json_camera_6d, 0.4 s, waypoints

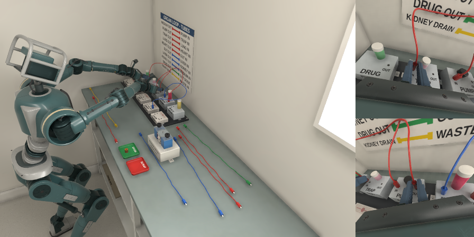R -123 -200 1901, 59 1 81, 74 38 -55, 13. L -214 -298 2048, 78 17 60, 46 49 -74, 13. Base. Camera 973, 2 -83 -55
{"right": {"position": [-0.123, -0.200, 1.901], "rotation": [0.319, -0.923, -0.216, 0.742, 0.385, -0.548], "gripper": 0.013}, "left": {"position": [-0.214, -0.298, 2.048], "rotation": [0.421, -0.853, -0.310, 0.457, 0.494, -0.739], "gripper": 0.013}, "base": [0.000, 0.000, 0.000]}

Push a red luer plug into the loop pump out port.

{"right": {"position": [-0.124, -0.195, 1.904], "rotation": [0.319, -0.923, -0.215, 0.743, 0.384, -0.548], "gripper": 0.000}, "left": {"position": [-0.214, -0.294, 2.050], "rotation": [0.425, -0.852, -0.306, 0.457, 0.494, -0.740], "gripper": 0.000}, "base": [0.000, 0.000, 0.000]}
